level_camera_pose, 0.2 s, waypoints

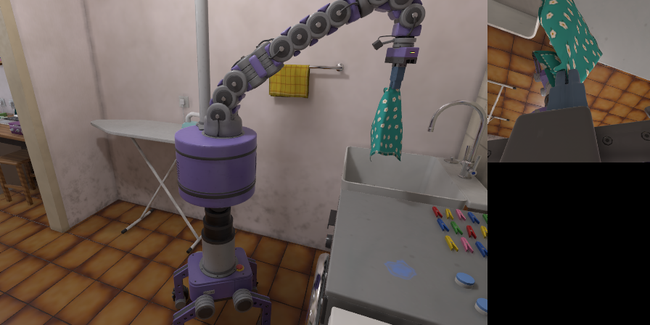R 534 102 1002, 1 100 0, 17 0 -99, 2. Base. Camera 1401, 0 37 93, 100 -1 0
R633525501501600500517500401002 B500500500

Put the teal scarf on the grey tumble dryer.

R633525500501600500517500401004 B540468468
